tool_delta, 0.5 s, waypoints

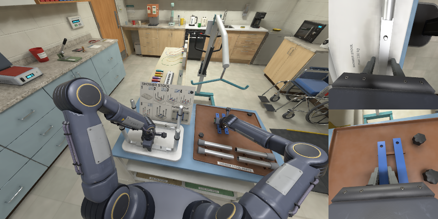R 432 708 555, 14 79 60, 97 0 -23, 24. L -86 679 339, 1 100 0, -20 0 -98, 45. Base. Camera 728, 0 71 70, 100 0 0

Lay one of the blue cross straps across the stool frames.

R500500500500500500476 L499501446500499500500 B500500500
